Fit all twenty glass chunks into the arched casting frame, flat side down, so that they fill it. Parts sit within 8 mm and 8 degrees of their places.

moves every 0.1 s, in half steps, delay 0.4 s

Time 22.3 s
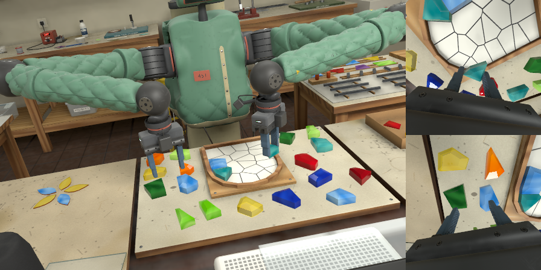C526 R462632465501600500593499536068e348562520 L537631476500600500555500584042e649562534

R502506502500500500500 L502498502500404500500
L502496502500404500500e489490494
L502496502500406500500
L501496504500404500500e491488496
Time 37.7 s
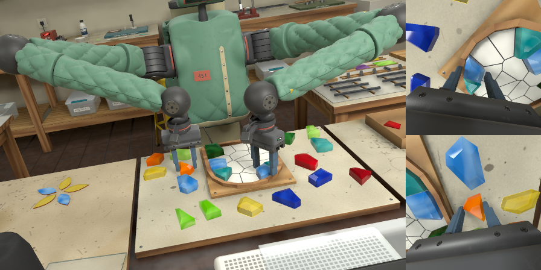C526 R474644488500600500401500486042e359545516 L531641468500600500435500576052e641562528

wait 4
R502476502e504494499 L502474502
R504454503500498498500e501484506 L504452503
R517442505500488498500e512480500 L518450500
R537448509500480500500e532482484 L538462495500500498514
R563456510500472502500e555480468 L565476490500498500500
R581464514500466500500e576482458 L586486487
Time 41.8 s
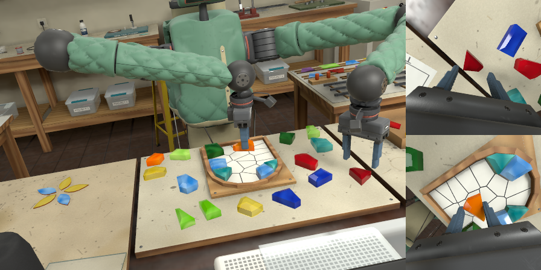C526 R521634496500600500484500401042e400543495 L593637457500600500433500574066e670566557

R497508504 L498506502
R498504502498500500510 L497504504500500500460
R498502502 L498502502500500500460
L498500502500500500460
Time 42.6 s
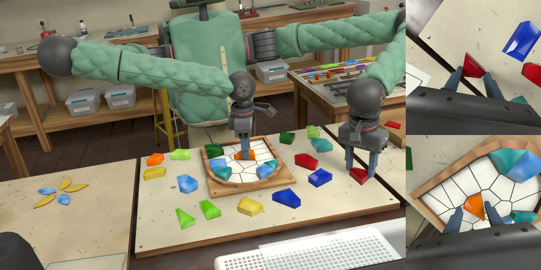C526 R521641496500600500484499401052e402546494 L593644457500600500432500573049e669569556

hold
R498498502
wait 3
R498476502 L498476502e493492493
R496454499502498498500 L495454503500502502500e493484495
R488452487502494498500 L480444508500512502500
R477464473500488500526 L462446517500522500500
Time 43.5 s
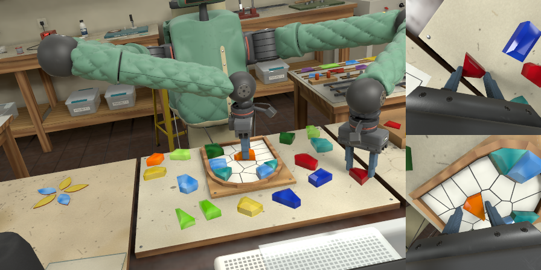C526 R521642496500600500484500401052e402546494 L593644457500600500432500573048e669569556

R463476452500484500500 L436454524500528498500
R452486435500482500500e460518508 L417462530500534500500e474484468
R442490423500480500500e455520510 L401470536500538500500e469484463
R440490421500480500500e458524508 L399478539500536500500e465490459
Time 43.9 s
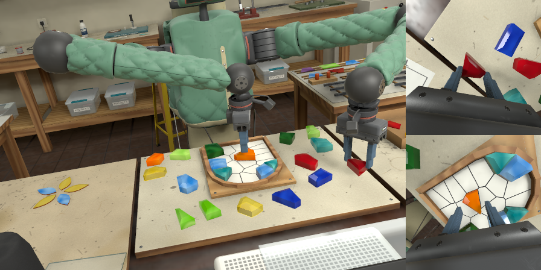C526 R520634494500600501487501401052e399544495 L591636458499600500437499577048e669566557

R439492419500480500500e460528508 L394488542500536500500e461494451
R439494419498480500500e466528508 L396494543500536500500e457498449
R437496416498480500500e468528506 L394496542500538500500e452498446
R437498416498482500500e475528503 L394498542500536502500e448498445
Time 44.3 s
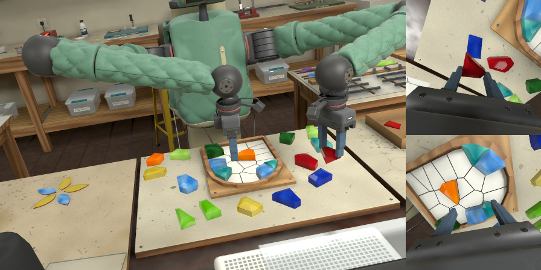C526 R509631479500600501501501400078e389546498 L573629464500600500458500591048e665562552

R439500419500482500500e481528502 L394500540500536502500e444500442
R441500419500480502500e486528499 L396502541500536500500e440502441
R439502417498480502500e490526498 L405504538500536500500e439504445
R441502419498480500500e493526496 L420504533500532500500e448506453
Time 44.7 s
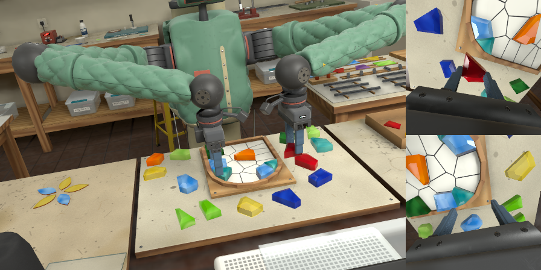C526 R496631461500600501516501401078e380550501 L550628473500600500484500599048e657559543

R447504428498482500500e497526493 L442506523502526502500e458512463
R455504438498482500500 L462506517502524502500
R468506455500486502500 L484504509500538500500
R480506469500490502500 L497498505500560500500e496518491
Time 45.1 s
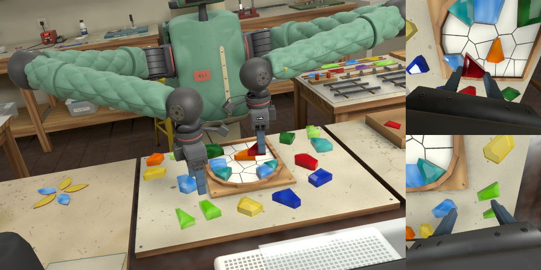C526 R483632443500600501530501405078e374554503 L529630481500600500511500599048e645558532

R492508488 L504496503500578502500
R498510500 L502496502500590502500e501524494
R502506502 L502498502498588500500
L502498500498576500500
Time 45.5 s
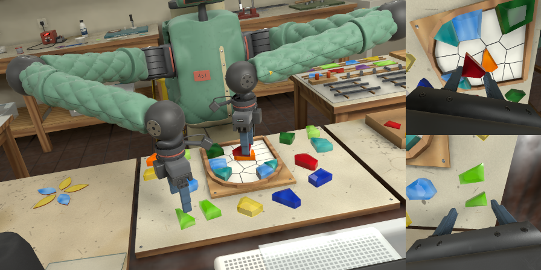C526 R474633430500600501541501409078e372558503 L522631484500600500537499593048e639559527

L502504502500552500500
L502508502500528500500e493514493
L502506502500512500500
hold
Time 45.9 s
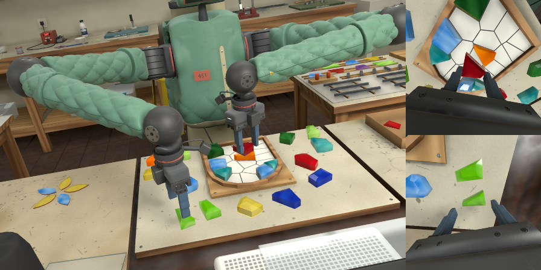C526 R473636429500600501542501409078e372560503 L522631484500600500585500553048e640562527

hold
hold
hold
hold
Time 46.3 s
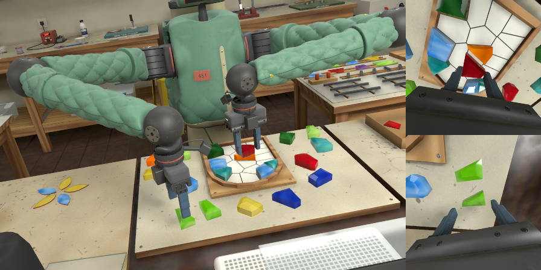C526 R473636429500600501542501409078e372559503 L522633484500600500593500536048e640564526

R504496503 L504498503
hold
R504496503
hold
L502496502
R501498504 L502498502
R501508504 L502506502
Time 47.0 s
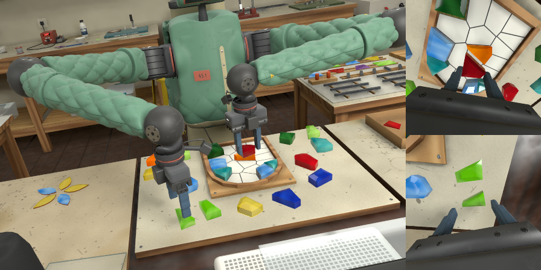C526 R474635429500600501542501409078e372559502 L522633484500600500593500536048e640564527

R501518504498500500500 L502516502
R502526502 L502524502
R502526502 L502526502
R502520502 L502522502
R502514502 L502516502
R502506502 L501510504
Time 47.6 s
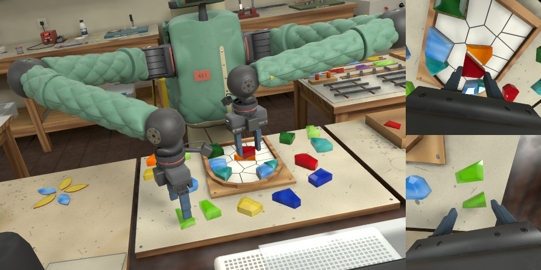C526 R474638430500600500542500409078e372561502 L522635484500600500593500536048e640565526

R502502502500500500460 L501504504500500502510
R502500502500500500460 L500500502
R500500502500500500460 L500500500
R500498500500500500460
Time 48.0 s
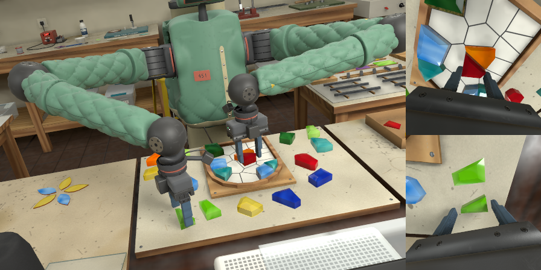C526 R474643430500600500542500409078e372563502 L523640484500600500593500536048e640568526

R500498502500500500490 L502498502
R502498502500500500490
R502498502500500500490
hold
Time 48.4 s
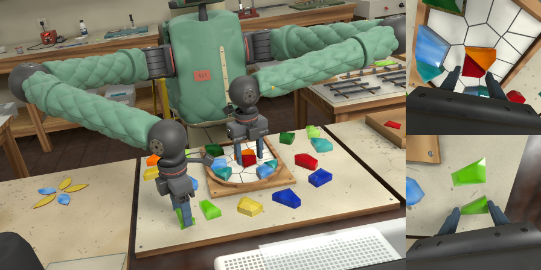C526 R474644430500600500542500409061e372564502 L522641484499600500593500536058e640569526

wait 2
R502476502e511492496 L502474502e494488499
R503454505500498500500 L504454501498498498500
R513440519498488500500 L516450493498490498500
R524448535500478500500 L532464482500480500496
R539456552500470500500 L556478466500472500500
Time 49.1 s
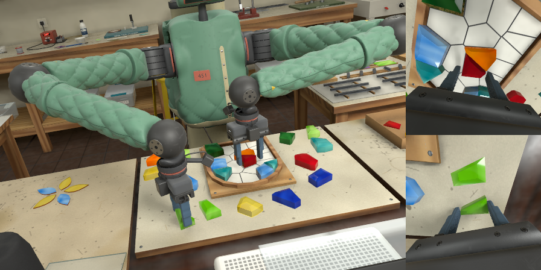C526 R474644430500600500542500409061e372564502 L522641484499600500593500536058e641569526

R551464569500466502500 L574486454500466500500e533504527
R561472585500464502500 L586490446500462500500e537506530
R563480592502462500500 L591492445500464500500e537510530
R565486594502462498500 L593496441500464500500e533516527
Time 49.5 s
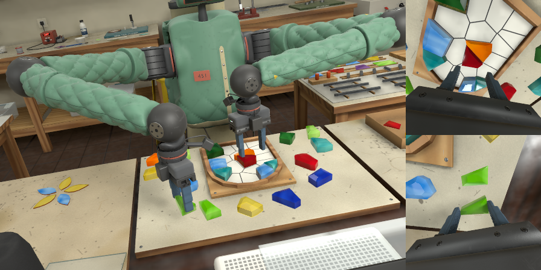C526 R476634433500600500550499413061e372559503 L526633482500600500590500543058e642564528

R564492590500464498500 L589500442498466500500e524514521
R564494590500464500500 L580504448498466500500e519514516
R563496592500462500500 L570506455500468500500e514512511
R563496592500462500500 L551508467500474500500
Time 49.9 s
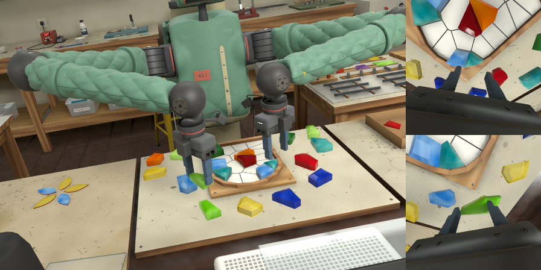C526 R488629450500600499571500430061e374555502 L543631471500600500576500565054e651564536

R563498594502462500500e554498476 L535506478498476498500
R559500591502464500500e556498476 L514502493498458498500
R561500592500464498500e558500477 L502498498500434500500
R561502592500464498500e562504476 L498496502500414500500
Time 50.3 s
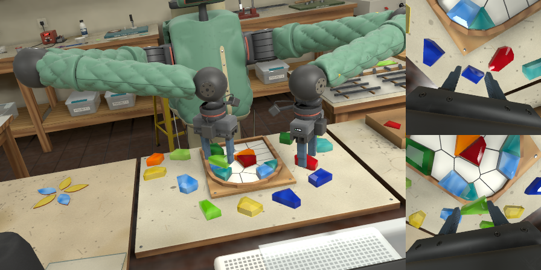C526 R502628469500600499588500452061e381553500 L561632459500600500557500582054e657566541

R560504589500464500500e568506475 L498498502500402498500
R555504582502464500500e566508476 L496498501500404498500
R545504570502466498500e557510481 L496498501500416500500
R533504551500474498500 L498502502500444500500
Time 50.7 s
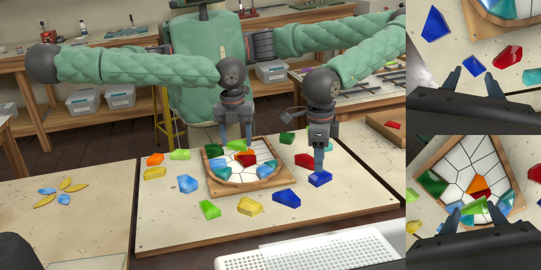C526 R516628489500600499598500478061e392551496 L566634456500600500527500596054e658566542

R522506535500482500500 L497508504500470500500
R509508516500490500500 L498506502
R501510506
R498506502 L498496502
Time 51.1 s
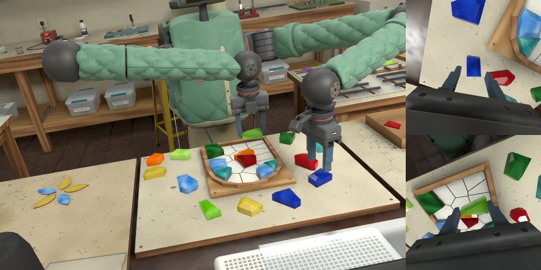C526 R528630506500600500600500505061e406550491 L566634456500600501460500592054e657564542

hold
hold
hold
hold
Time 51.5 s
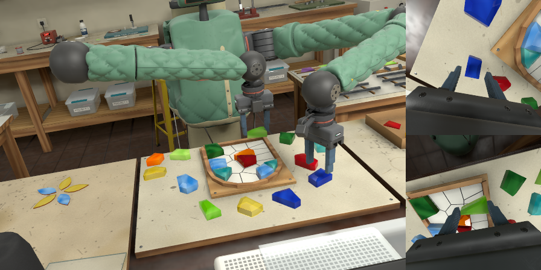C526 R531632511500600500599500514061e410551490 L566635456500600501448499586054e657564542

R498498502 L498498502
R496498501 L494498501
R496498501
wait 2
R498506502500502500500 L499506504498498500500
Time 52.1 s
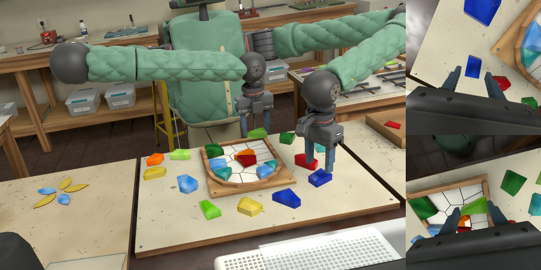C526 R531632511500600500599500514061e410551490 L566635456500600501449499586054e657564542

R498518502500504500500 L497518504
R500524502 L498526502
R500524502 L498526500
R500522502 L498520502
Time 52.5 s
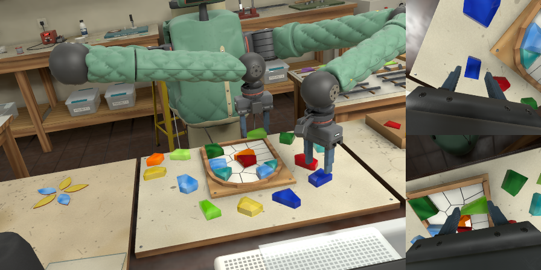C526 R531633510500600500599500514061e410552490 L565635456500600501449499586054e657564541

R500518502 L497512504
R499510504 L497506504
R498504502500500500510 L500502502500500500460
R498502502 L498502502500500500460
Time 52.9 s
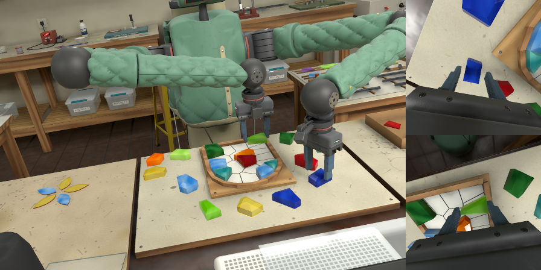C526 R531638510500600500599500512061e411555489 L565641456500600500448500585054e657567541

L498500502500500500460
L498498502500500500462
hold
hold
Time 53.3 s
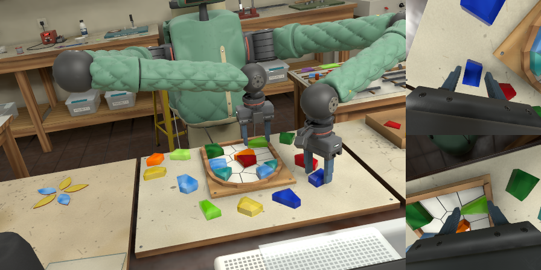C526 R531641511500600500599500512061e411557488 L565643456500600500448500585054e657568541

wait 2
R498476502e497490504 L498476502e493490495
R496454501498502498500 L497454504498502500500
R481450502498508498500 L487442516498506500500
R460462504500516500510 L473446531500512500500
R435476501500522500500 L456454548500518498500
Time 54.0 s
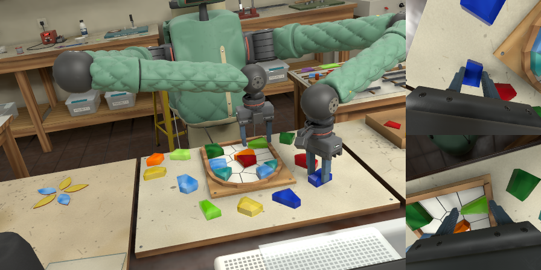C526 R531641511500600500599500512071e411557488 L565644456500600500448500585038e657569541

R414486501500526500500e415498526 L445464562500520498500e489484494
R400490503500526500500e401500536 L437474573500520500500e487484491
R395490504500526500500e394506540 L433482581502520500500e484492489
R391496503502528500500e391514548 L431492582502522500500e481498482
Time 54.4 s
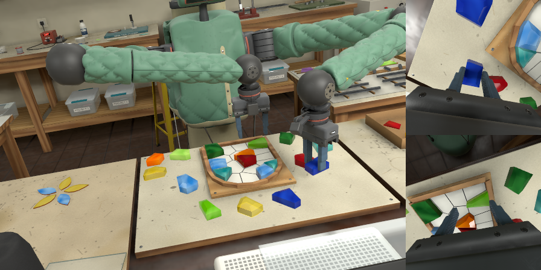C526 R527633511500600500600500506071e405551491 L563634459500600499452500588038e657564542

R390498501502528502500 L431498582500522500500e476498477
R392500501500526502500 L437502573500520500500e478500477
R392502501500528500500 L444504564502520500500e476504475
R402504503500528500500 L460506547502516500500e483506480
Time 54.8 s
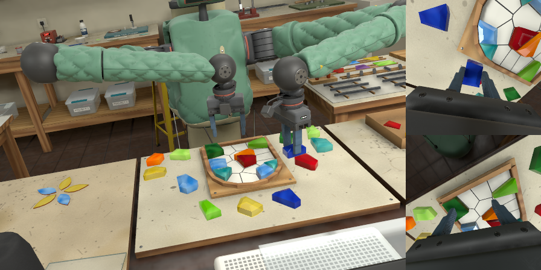C526 R507631511501600499599499487081e384550499 L550629474500600499466501594038e655560542

R418506502500524502500 L476508530500510500500
R443510501500518502500 L489512516
R463510501500514502500 L499512506
R483510503
